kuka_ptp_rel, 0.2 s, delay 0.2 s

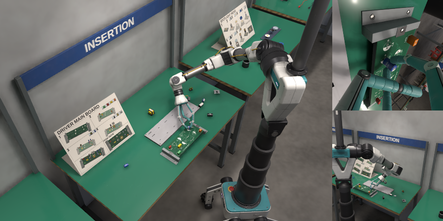R joints 20 52 -40 83 106 -80 -104, 388 -258 48, -24 73 -64, -22 60 77, 40, tips 0 53 154, 12 5 201, -12 5 201. Torso joints 525. Base. Camera 578 1031 1513, -3 -70 -71, -100 4 0

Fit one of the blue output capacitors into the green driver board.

PTP_REL {A1 0.04, A2 -0.28, A3 -0.07, A4 -0.45, A5 -0.15, A6 -0.01, A7 -0.26}
GRIP(25.7)
